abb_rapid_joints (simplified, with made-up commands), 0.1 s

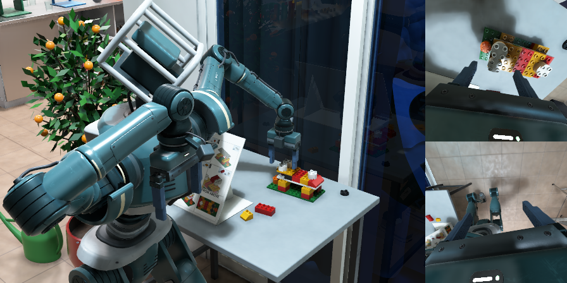R joints 130 54 -84 123 -48 107 -104, 279 -198 436, 0 0 -100, 1 -100 0, 110. L joints 54 125 -99 96 110 -50 52, 94 655 109, 0 1 -100, 100 -2 0, 80. Torso joints 378. Base. Camera 869 -947 988, -51 76 -41, 84 55 -3
T_ROB_R: MoveAbsJ [130.0,54.4,-83.9,123.0,-47.9,107.3,-103.8], v10, fine, tool0;
T_ROB_R: g_MoveTo 110.0;
T_ROB_L: MoveAbsJ [53.9,124.5,-99.2,96.3,109.6,-49.9,52.1], v10, fine, tool0;
T_ROB_L: g_MoveTo 79.8;
Set_torso [378.1];
Set_base [0.0,0.0,0.0];

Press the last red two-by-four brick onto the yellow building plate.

T_ROB_R: MoveAbsJ [130.1,54.3,-83.8,122.8,-47.8,107.5,-103.9], v10, fine, tool0;
T_ROB_L: MoveAbsJ [50.4,126.5,-98.8,108.5,103.3,-44.4,64.5], v500, fine, tool0;
Set_torso [376.8];
Set_base [-0.2,0.1,0.0];
